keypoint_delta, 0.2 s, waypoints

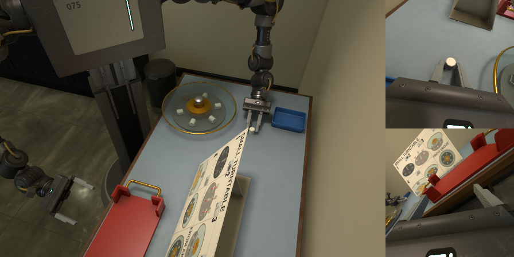R -387 840 415, 91 14 -38, -41 40 -82, 110. L 221 867 756, -24 54 -81, -96 0 28, 27. Base. Camera 1665, -2 75 66, 100 3 0

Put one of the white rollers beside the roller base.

R501499500 L500500500492500503510500497 B500500500
